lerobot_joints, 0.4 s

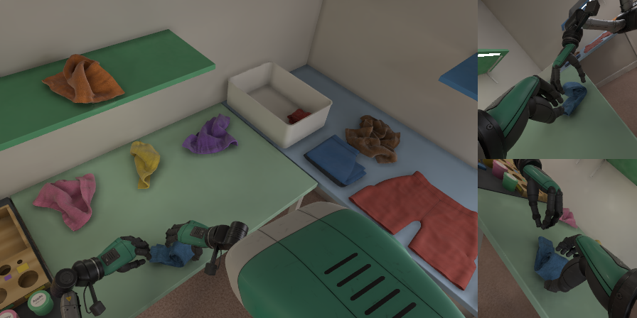R joints 11 13 -28 126 7 -68 9, 466 -20 45, 24 13 -96, 86 43 27, 72, tips 15 4 125, 21 90 125, 4 90 125, -13 91 122, -27 91 109. L joints 33 28 -18 86 -79 79 107, 500 85 65, 1 -57 -82, -3 82 -57, 5, tips 15 -37 124, 21 -57 125, 4 -57 126, -13 -57 122, -28 -60 109. Torso joints 214. Base. Camera 9 265 1015, 48 -50 -72, -65 -75 9
{"right_j1.pos": 11.1, "right_j2.pos": 13.0, "right_j3.pos": -28.1, "right_j4.pos": 125.7, "right_j5.pos": 7.3, "right_j6.pos": -68.1, "right_j7.pos": 8.6, "right_grip.pos": 75, "right_thumb_x.pos": 15.2, "right_thumb_y.pos": 3.6, "right_thumb_z.pos": 124.5, "right_index_x.pos": 21.0, "right_index_y.pos": 90.3, "right_index_z.pos": 125.4, "right_middle_x.pos": 3.9, "right_middle_y.pos": 90.4, "right_middle_z.pos": 125.4, "right_ring_x.pos": -12.7, "right_ring_y.pos": 90.8, "right_ring_z.pos": 121.7, "right_little_x.pos": -27.2, "right_little_y.pos": 90.7, "right_little_z.pos": 108.7, "left_j1.pos": 33.4, "left_j2.pos": 27.7, "left_j3.pos": -18.1, "left_j4.pos": 86.4, "left_j5.pos": -78.7, "left_j6.pos": 78.6, "left_j7.pos": 107.2, "left_grip.pos": 5, "left_thumb_x.pos": 15.0, "left_thumb_y.pos": -37.1, "left_thumb_z.pos": 124.0, "left_index_x.pos": 21.4, "left_index_y.pos": -56.8, "left_index_z.pos": 125.0, "left_middle_x.pos": 4.0, "left_middle_y.pos": -57.0, "left_middle_z.pos": 125.6, "left_ring_x.pos": -12.6, "left_ring_y.pos": -57.3, "left_ring_z.pos": 121.8, "left_little_x.pos": -27.9, "left_little_y.pos": -59.9, "left_little_z.pos": 108.8, "t1.pos": 213.8, "forward.pos": 0.0, "left.pos": 0.0, "turn_left.pos": 0.0}

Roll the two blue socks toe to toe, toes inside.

{"right_j1.pos": 10.7, "right_j2.pos": 13.1, "right_j3.pos": -28.3, "right_j4.pos": 124.2, "right_j5.pos": 7.3, "right_j6.pos": -66.7, "right_j7.pos": 8.5, "right_grip.pos": 81, "right_thumb_x.pos": 15.1, "right_thumb_y.pos": 0.5, "right_thumb_z.pos": 124.5, "right_index_x.pos": 21.0, "right_index_y.pos": 93.1, "right_index_z.pos": 125.4, "right_middle_x.pos": 3.9, "right_middle_y.pos": 93.1, "right_middle_z.pos": 125.4, "right_ring_x.pos": -12.7, "right_ring_y.pos": 93.6, "right_ring_z.pos": 121.7, "right_little_x.pos": -28.1, "right_little_y.pos": 94.8, "right_little_z.pos": 107.0, "left_j1.pos": 33.4, "left_j2.pos": 27.7, "left_j3.pos": -18.1, "left_j4.pos": 86.4, "left_j5.pos": -78.7, "left_j6.pos": 78.6, "left_j7.pos": 107.2, "left_grip.pos": 5, "left_thumb_x.pos": 15.1, "left_thumb_y.pos": -37.8, "left_thumb_z.pos": 124.4, "left_index_x.pos": 21.4, "left_index_y.pos": -56.9, "left_index_z.pos": 125.0, "left_middle_x.pos": 4.0, "left_middle_y.pos": -56.9, "left_middle_z.pos": 125.6, "left_ring_x.pos": -12.6, "left_ring_y.pos": -57.1, "left_ring_z.pos": 121.8, "left_little_x.pos": -27.9, "left_little_y.pos": -60.0, "left_little_z.pos": 108.8, "t1.pos": 213.9, "forward.pos": 0.0, "left.pos": 0.0, "turn_left.pos": 0.0}
